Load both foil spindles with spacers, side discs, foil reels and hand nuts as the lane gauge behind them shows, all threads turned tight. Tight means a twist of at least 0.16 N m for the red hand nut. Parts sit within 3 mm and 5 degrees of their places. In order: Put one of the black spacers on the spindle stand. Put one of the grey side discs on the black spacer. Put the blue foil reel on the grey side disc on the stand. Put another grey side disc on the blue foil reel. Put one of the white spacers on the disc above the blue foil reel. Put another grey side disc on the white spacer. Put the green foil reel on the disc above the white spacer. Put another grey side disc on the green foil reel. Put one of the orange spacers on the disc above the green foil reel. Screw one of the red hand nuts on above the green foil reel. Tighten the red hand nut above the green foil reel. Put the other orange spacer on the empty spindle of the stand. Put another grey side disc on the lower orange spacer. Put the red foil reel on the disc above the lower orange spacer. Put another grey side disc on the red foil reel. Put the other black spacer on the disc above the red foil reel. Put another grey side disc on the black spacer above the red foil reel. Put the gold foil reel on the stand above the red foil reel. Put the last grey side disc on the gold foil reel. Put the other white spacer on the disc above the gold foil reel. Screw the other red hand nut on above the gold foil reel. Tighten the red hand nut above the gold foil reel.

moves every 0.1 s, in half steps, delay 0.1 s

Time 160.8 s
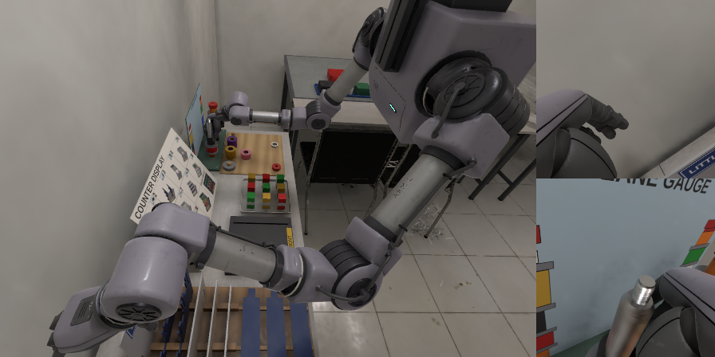C543 R443672504475594476434502575019t515521624i522565625m505545563r488543556l472540550e552624480 L444620290499600502600500503096t515512623i526395624m505394625r484394622l460398603e539605309

R502500501t501507499i499494499
R504498505t499500500i500499500
R513496514t500499500i500500499
R527492521i500500499
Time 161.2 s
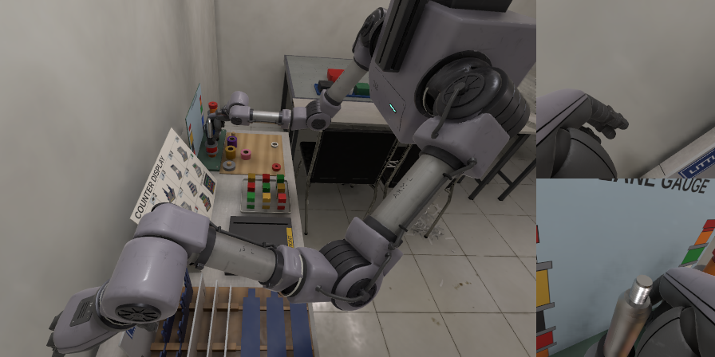C543 R444672504475594476434502576020t515520625i522566626m505545563r488543556l472540550e552624480 L443620289499600502600500503096t515512623i526395624m505394625r484394622l460398603e539605309

R558484511500506500500t500499500i500501500
R581484487500514500500t500498500i501506501m500499503r500499503l500499502
R578506450500518500500t500494500i501509501m500499506r500498506l501498505
R560534424498518499500t500492500i501511500r500497507l501497506
